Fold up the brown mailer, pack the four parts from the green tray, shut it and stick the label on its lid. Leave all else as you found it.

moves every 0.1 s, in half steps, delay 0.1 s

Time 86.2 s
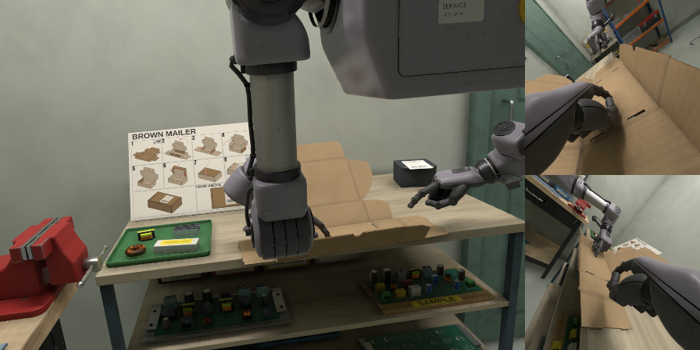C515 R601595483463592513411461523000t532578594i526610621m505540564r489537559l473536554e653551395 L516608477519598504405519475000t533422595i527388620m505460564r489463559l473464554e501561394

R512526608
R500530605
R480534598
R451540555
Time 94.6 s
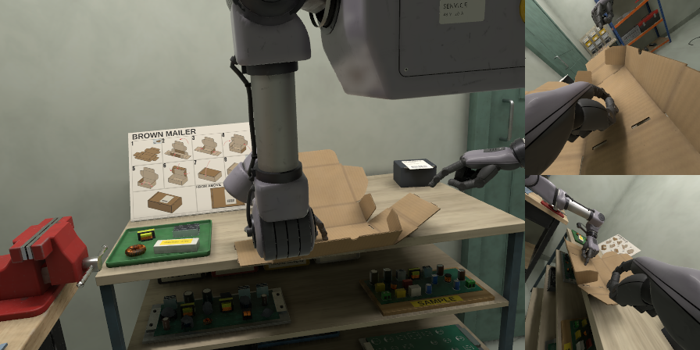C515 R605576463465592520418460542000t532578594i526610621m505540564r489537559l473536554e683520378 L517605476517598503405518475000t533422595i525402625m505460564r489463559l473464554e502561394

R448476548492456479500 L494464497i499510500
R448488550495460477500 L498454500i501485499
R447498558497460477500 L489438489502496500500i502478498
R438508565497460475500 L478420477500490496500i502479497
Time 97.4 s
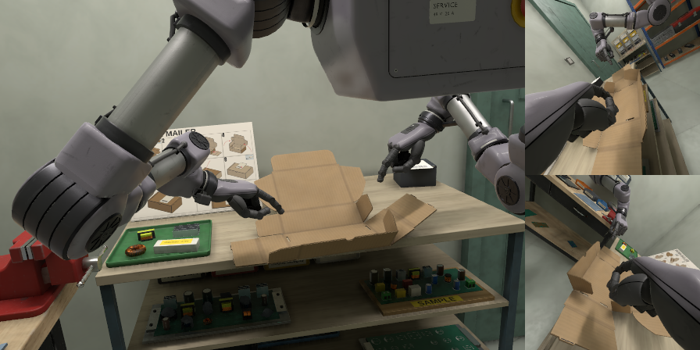C515 R578571481489599499401489491000t532578594i526610621m505540564r489537559l473536554e611559415 L486582451529594517419534452000t533422595i526390622m505460564r489463559l473464554e439534354

B487532510
B493517505
hold
hold
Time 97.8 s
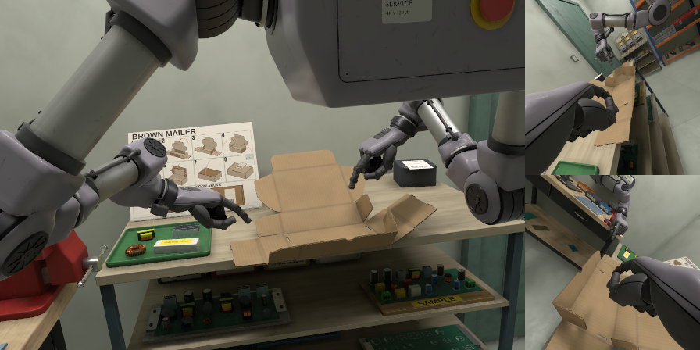C515 R561571474489599498401489488000t532578594i526610621m505540564r489537559l473536554e597559409 L470582441529594518420534450000t533422595i526390622m505460564r489463559l473464554e427534343

hold
hold
hold
hold
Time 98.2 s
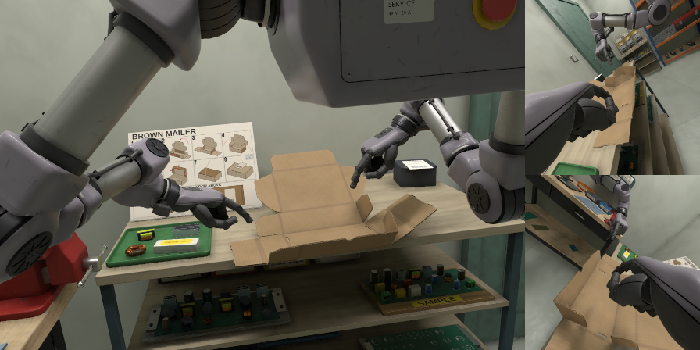C515 R562571475489599499401489488000t532578594i526610621m505540564r489537559l473536554e597559410 L471582442529594518420534450000t533422595i526390622m505460564r489463559l473464554e428534344

R486540522501500494500 L505510519
R474580538502500488500 L510518538500500498500
R468606533502500486500 L514522551502502498500
R477610517502500488500 L515522547502502498500
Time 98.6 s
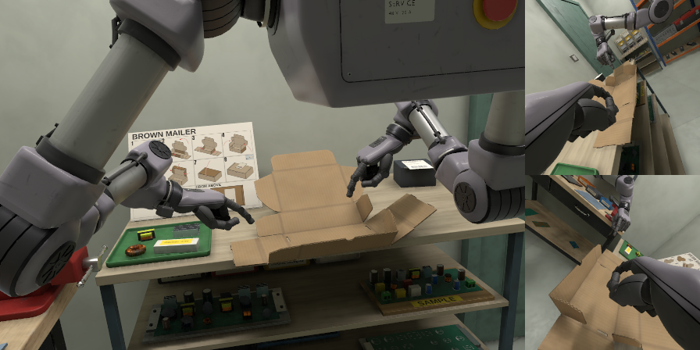C515 R560579479493600499401493488000t532578594i526610621m505540564r489537559l473536554e590559411 L472584446529594518421534450000t533422595i526390622m505460564r489463559l473464554e434541347

R486608502 L515522543
R490600498 L515522545500500498500
R496572499 L514522549502502498500
R498548500 L513520545502502498500
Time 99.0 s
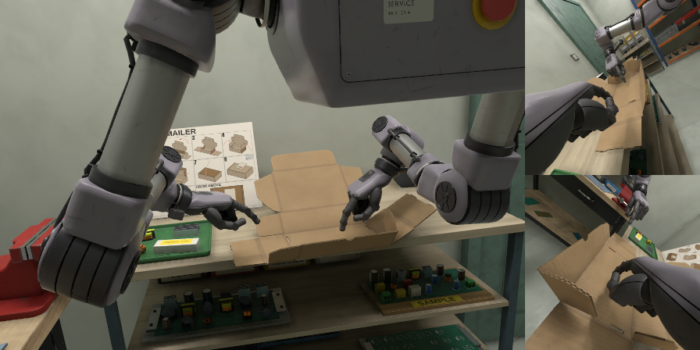C515 R556601481498600499401498488000t532578594i526610621m505540564r489537559l473536554e583559408 L475589456531593519420536451000t533422595i526390622m505460564r489463559l473464554e446551357

R500528500 L508512528
R500524498 L501504508
R497522495i499494503
Ri499493504 L496500497
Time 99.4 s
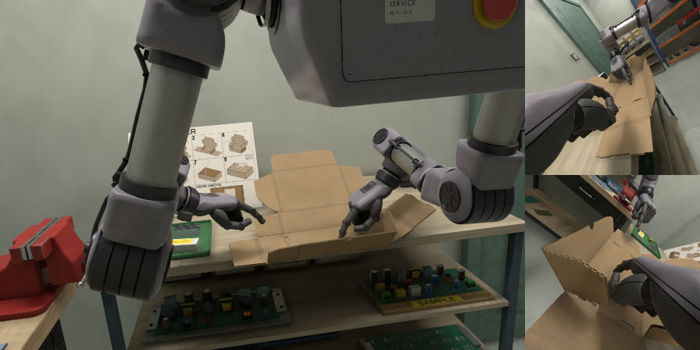C515 R557606481495600499401495487000t532578594i527616618m505540564r489537559l473536554e585559409 L478592462532593519420537452000t533422595i526390622m505460564r489463559l473464554e452555364

Ri499492504
Ri499493503
Ri499492504
Ri499491504
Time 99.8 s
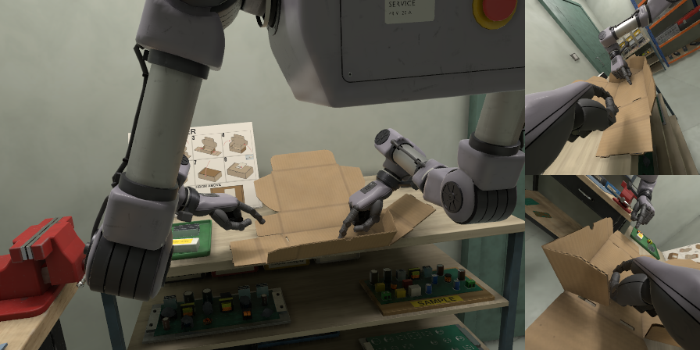C515 R556606481494600499401494487000t532578594i527615619m505540564r489537559l473536554e585559409 L478592462532593519420537452000t533422595i526390622m505460564r489463559l473464554e452555364

Ri499490504 L494498497
Ri499488504
Ri499487504
hold
Ri499487504
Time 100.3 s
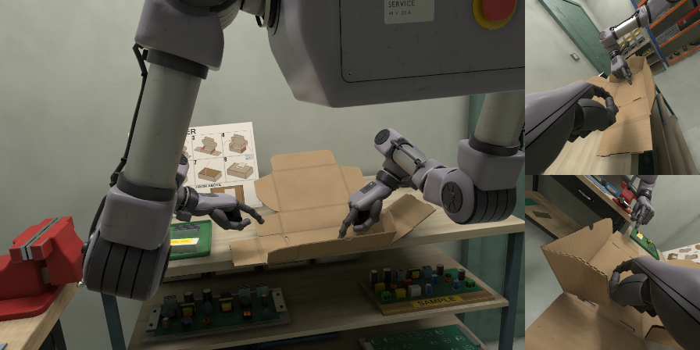C515 R556606481493600499401493487000t532578594i527614620m505540564r489537559l473536554e585559409 L477591462532593519420537452000t533422595i526390622m505460564r489463559l473464554e452555363

hold
L489512517
L474532550
Ri499487505 L461540581
L453534594
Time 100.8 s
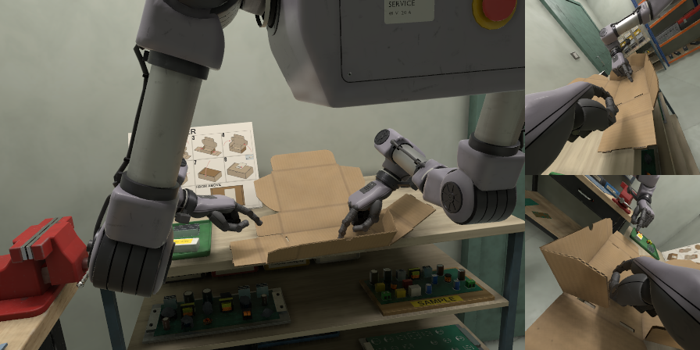C515 R556606481493600499401493487000t532578594i527613620m505540564r489537559l473536554e585559409 L474596469532593519420538452000t533422595i526390622m505460564r489463559l473464554e453556374

L458528597
Ri498484505 L474528599
Ri498483505 L507538582
L546554552
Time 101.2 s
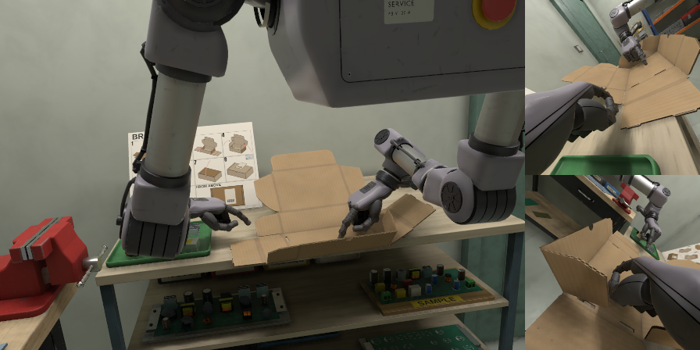C515 R556606481493600499401493487000t532578594i527613620m505540564r489537559l473536554e585559409 L468602490533593519420538453000t533422595i526390622m505460564r489463559l473464554e456553398

Ri498483505 L560536506
L547484469
R503520494i498482506 L538446449
L548444453500500500500
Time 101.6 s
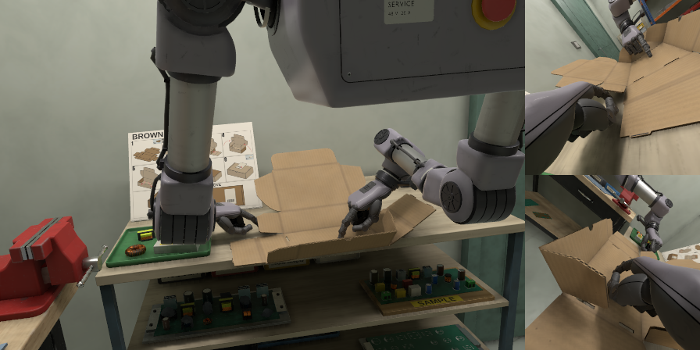C515 R556606481493600498401493487000t532578594i527612620m505540564r489537559l473536554e585559409 L477606491532593519420537452000t533422595i526391622m505460564r489463559l473464554e463555397

L569462473502502498500i500498499
L580484493509506497500
L578510517522514500500
L566532541542520501500
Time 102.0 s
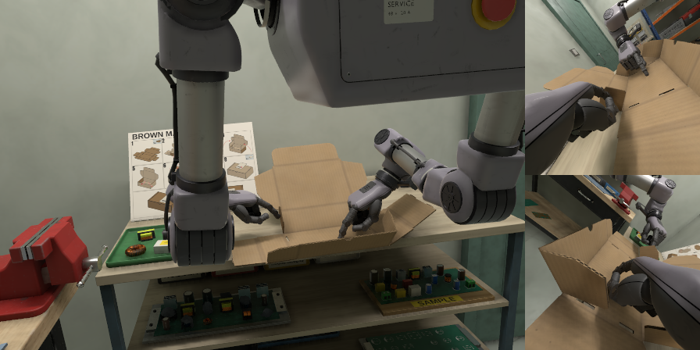C515 R556606481493600498401493487000t532578594i527612621m505540564r489537559l473536554e585559409 L490598486533592521420539455000t533422595i526391622m505460564r489463559l473464554e473559389

L549542550550520504500
L527540545545512507500i500499499
L506516515518504503500
Ri498482505 L486482475478494497500
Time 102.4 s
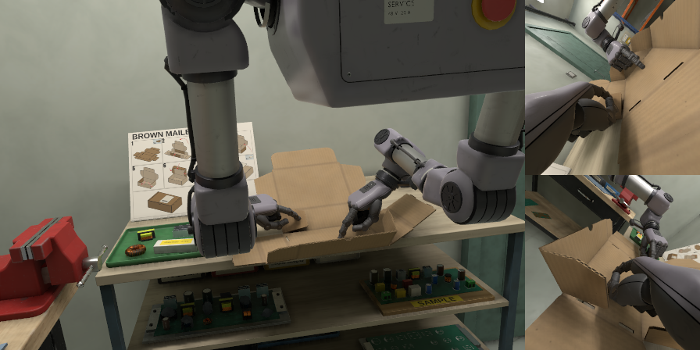C515 R556606481493600499401493487000t532578594i527612621m505540564r489537559l473536554e585559409 L501604496534583545414547478000t533422595i527389621m505460564r489463559l473464554e479558395

L465460450454486495500
Ri498481505 L450460443450482496500i500501500
L433470453462482500500i500501501
L419486473478488500500i500501501
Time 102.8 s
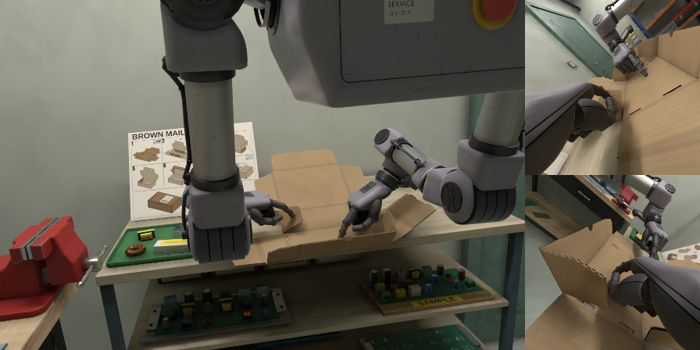C515 R556606481493600499401493487000t532578594i527612621m505540564r489537559l473536554e585559409 L495599488534590527418542461000t533422595i527389620m505460564r489463559l473464554e476559390

Ri498481505 L420496467490494500500
Ri498480504 L429494436
L449496403
L467498391
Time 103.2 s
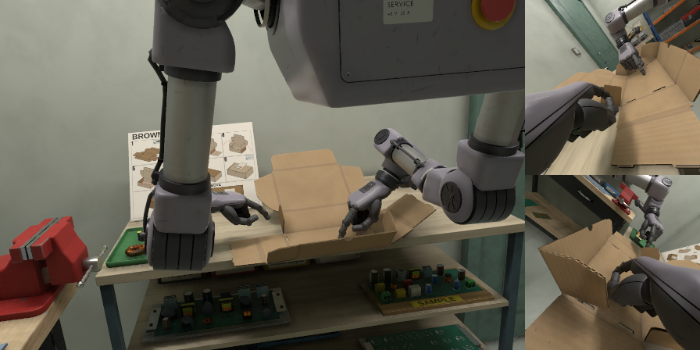C515 R555606481493600498401492487000t532578594i527611621m505540564r489537559l473536554e585559409 L479596479532593519421537452000t533422595i526390621m505460564r489463559l473464554e462558382

Ri498480505 L481504390
Ri498479505 L490512387
L500524387
L511536392
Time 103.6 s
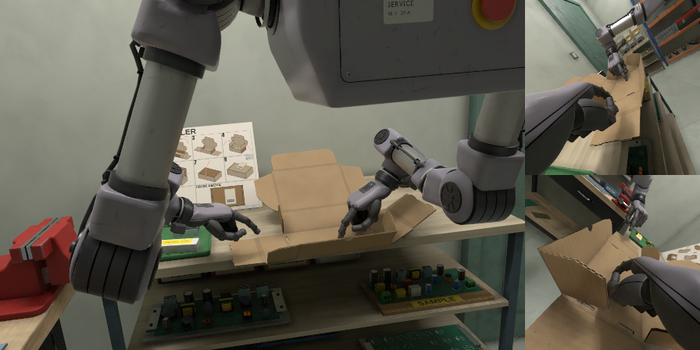C515 R555606481493600498401492487000t532578594i527611621m505540564r489537559l473536554e585559409 L474597456532593519420537452000t533422595i526390621m505460564r489463559l473464554e449553358

L531548420514502500500
Ri498478505 L555554462541502507500
L554530507539500506500
L530486543506500501500
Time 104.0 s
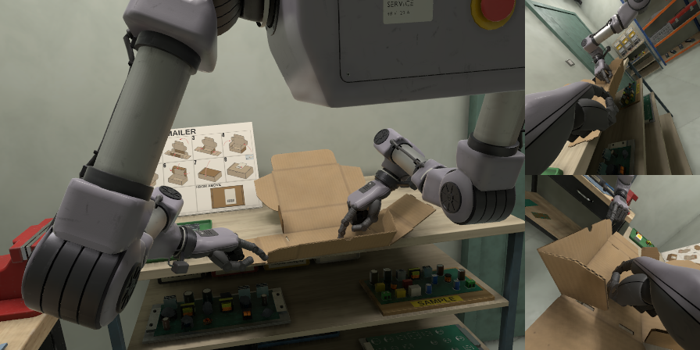C515 R555606481493600498401492487000t532578594i526610621m505540564r489537559l473536554e585559409 L480606440530590531419542458000t533422595i526390621m505460564r489463559l473464554e452549341

Ri498477506 L515454569476502496500
L529450571466502495500
L556468556470504495500
L572486542483510495500
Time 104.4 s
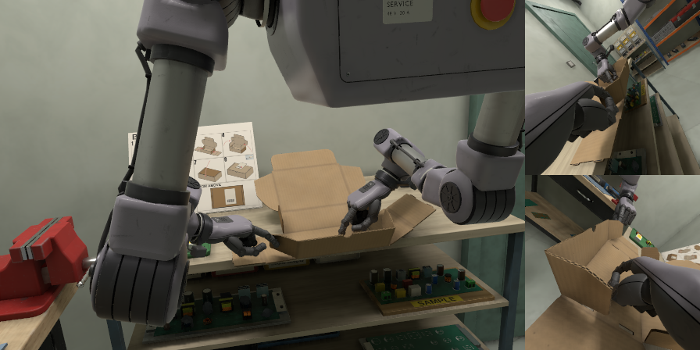C515 R555606481493600498401492487000t532578594i526610621m505540564r489537559l473536554e585559409 L488599453532592522420539455000t533422595i526392622m505460564r489463559l473464554e467558357

L577508524485522492500i500498499
L574526504478536486500i500497499
L560534491472540485500
L541532484474534488500
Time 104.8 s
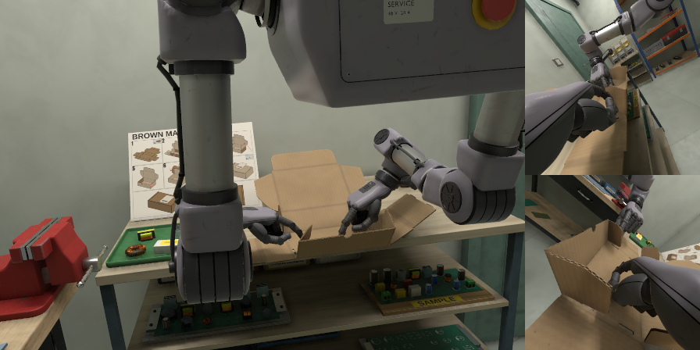C515 R555606481493600498401493487000t532578594i526610621m505540564r489537559l473536554e585559409 L502601457540592506416539463000t533422595i526390621m505460564r489463559l473464554e479561369

L512514490488514496500
L483484505513484506500
L456466511526464512500
L436466506526460516500
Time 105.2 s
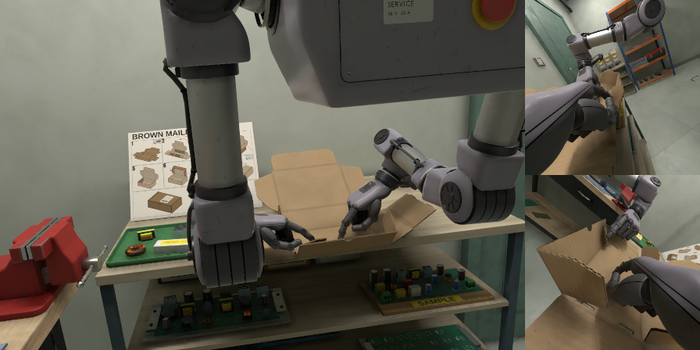C515 R555606481493600498401493487000t532578594i527611621m505540564r489537559l473536554e585559409 L506603456543590496414540469000t533422595i527388621m505460564r489463559l473464554e481561375

Ri498477506 L426476494518468513500i500501500
L420486479511478508500
L415494476508476499500
L406496491509464491500
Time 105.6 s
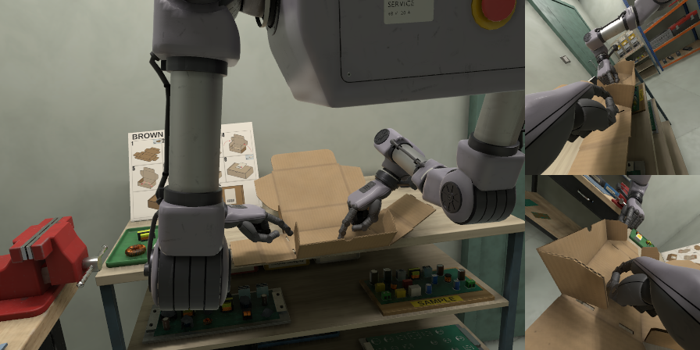C515 R555606481493600498401492487000t532578594i526611622m505540564r489537559l473536554e585559409 L489598455533593518420538453000t533422595i526390621m505460564r489463559l473464554e463557356

Ri498477505 L418504479512450486500
L449518441517438484500
Ri498479505 L478538411519434485500
Ri498479504 L493556420518438489500
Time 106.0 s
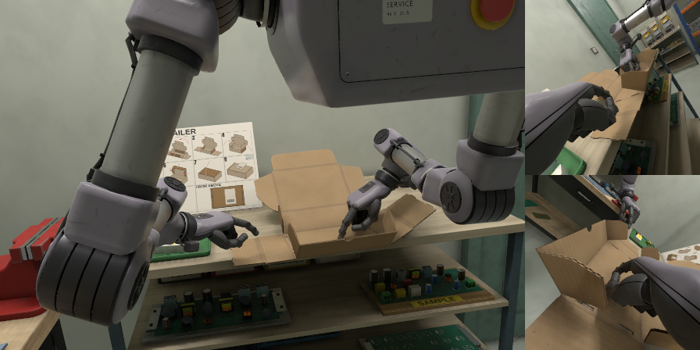C515 R555605481492600498401492487000t532578594i526609622m505540564r489537559l473536554e585559409 L475598451532588536442548434000t533422595i527389621m505460564r489463559l473464554e450548341

L497568441515446492500
Ri498479504 L500574460511460496500
L502576472509474497500
L503572482509480497500
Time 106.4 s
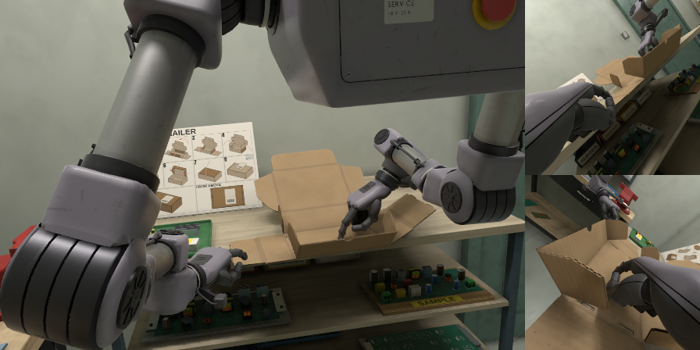C515 R555606481492600498401492487000t532578594i526610621m505540564r489537559l473536554e585559409 L473611438519581555473558424000t533422595i527389621m505460564r489463559l473464554e457542326

L499552506506486499500
L496528536502492498500
L494484539500500498500
L493440519498504500500
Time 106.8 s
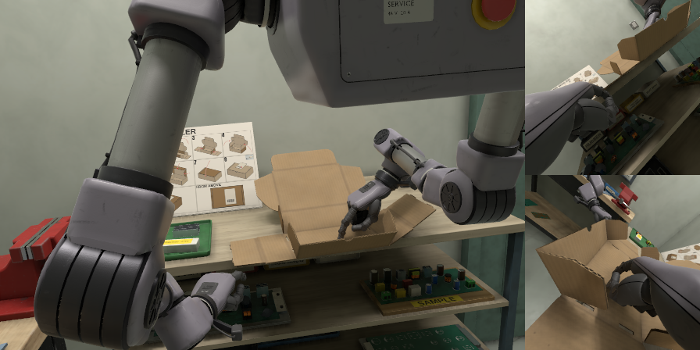C515 R555606481493600498401492487000t532578594i526610621m505540564r489537559l473536554e585559409 L473622440514579560482562423000t533422595i527389621m505460564r489463559l473464554e460547332

L495424505496508501500
L501430506495512503500
L507440509493514503500
L507444507493514503500
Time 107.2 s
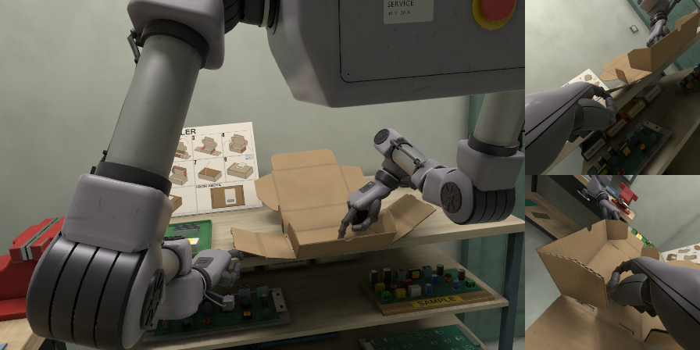C515 R555606481492600498401492487000t532578594i526610621m505540564r489537559l473536554e585559409 L473608443517580557476559423000t533422595i526391621m505460564r489463559l473464554e461544327

Ri498478505 L516434513489520502500i500499500
L529420521485532506500
L546418528485538508500
L560426530487538508500
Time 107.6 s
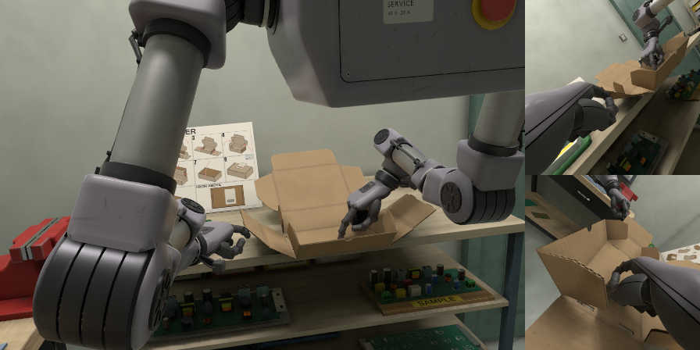C515 R555606481492600498401492487000t532578594i526610621m505540564r489537559l473536554e585559409 L476596446524585548463553424000t533422595i526391622m505460564r489463559l473464554e462545328

L561446526491530505500i500498499
L550470518498518502500
Ri498478506 L509504497502500498500
L458540473505482497500
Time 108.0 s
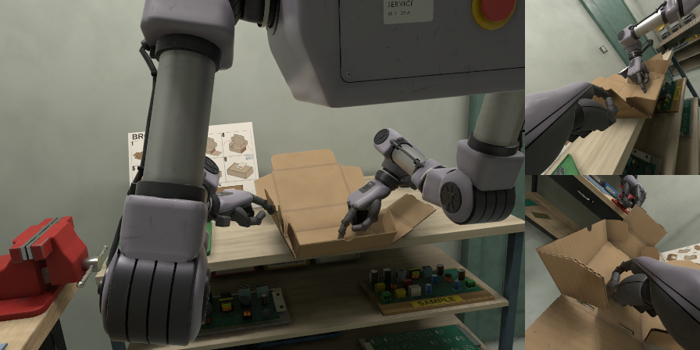C515 R555606481493600498401492487000t532578594i526610621m505540564r489537559l473536554e585559409 L488584451529588537445547431000t533422595i526391622m505460564r489463559l473464554e471552338

L431540440505476497500i500498499
L438506417503480496500
L446468443497502504500i500499500
L445444503488530510500i500500501
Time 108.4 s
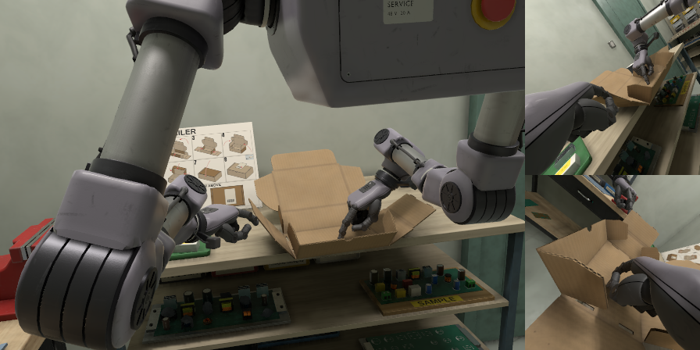C515 R555606481493600498401492487000t532578594i526610622m505540564r489537559l473536554e585559409 L478589441526587543456550425000t533422595i527389621m505460564r489463559l473464554e455540324

Ri498479505 L444438558480550513500i500501501
L455446578474556512500i500502500
L475458583474552508500
L494466588473550504500
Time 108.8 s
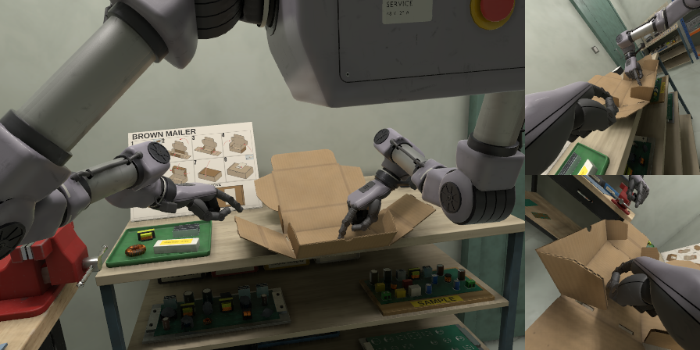C515 R555605481492600498401492487000t532578594i526609622m505540564r489537559l473536554e585559409 L467578447528593523432536436000t533422595i526390622m505460564r489463559l473464554e424530343

Ri498480504 L505474580475544502500
L508482550484528501500
L502494512
L499502496
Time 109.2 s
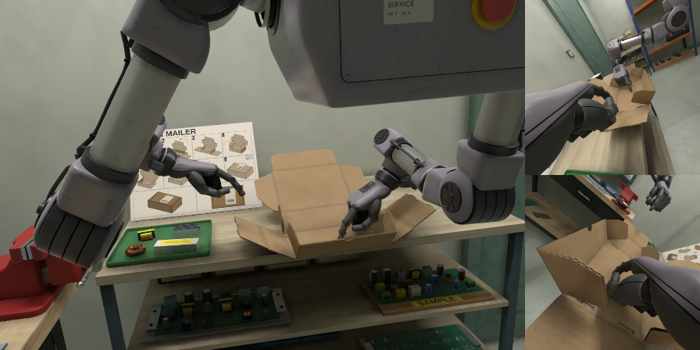C515 R555606481493600498401493487000t532578594i527611621m505540564r489537559l473536554e585559408 L467572462530595500415527454000t533422595i526390621m505460564r489463559l473464554e435547374

hold
hold
Ri498479505
L502502498
L504502499
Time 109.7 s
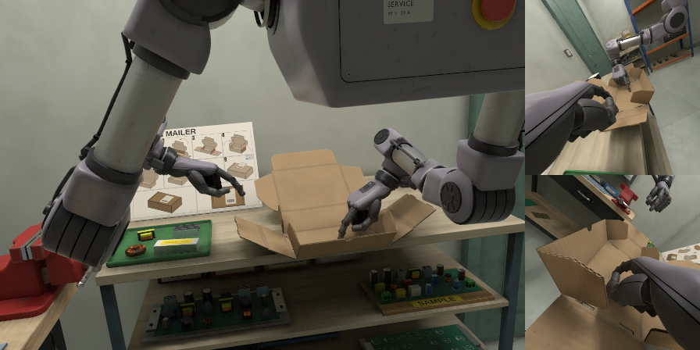C515 R555606481493600498401492487000t532578594i526610621m505540564r489537559l473536554e585559409 L467572462530595499415526455000t533422595i526390621m505460564r489463559l473464554e436547374

hold
L500502498
hold
hold
L514498549488520502500
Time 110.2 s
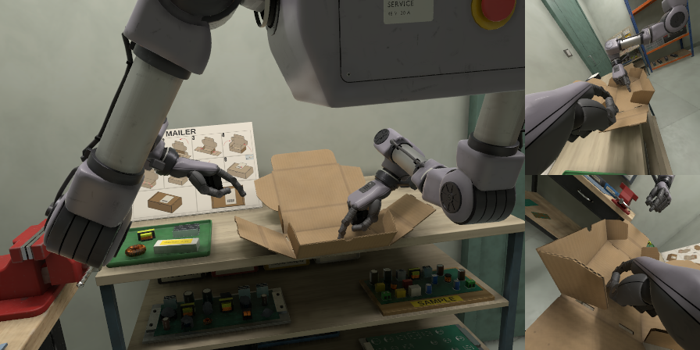C515 R555606481493600498401492487000t532578594i526610621m505540564r489537559l473536554e585559409 L467572462530595499415526454000t533422595i526390621m505460564r489463559l473464554e436547375

Ri498478505 L530492594477540502500
L535484587482536501500
Ri498479505 L516492529
hold
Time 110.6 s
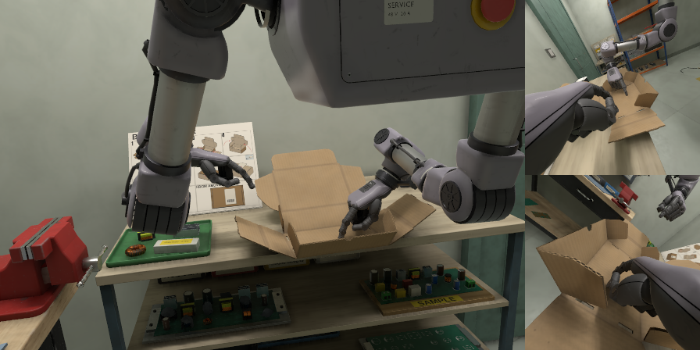C515 R555605482493600499401493487000t532578594i526610621m505540564r489537559l473536554e585559408 L472571476527595483407521470000t533422595i526390621m505460564r489463559l473464554e452550401

hold
hold
Lt503498500i501495498m500501505
Lt514491497i501489495m500498530r501502515l500501505
Ri498481504 Lt520485491i503477486m500461560r499482551l500496529
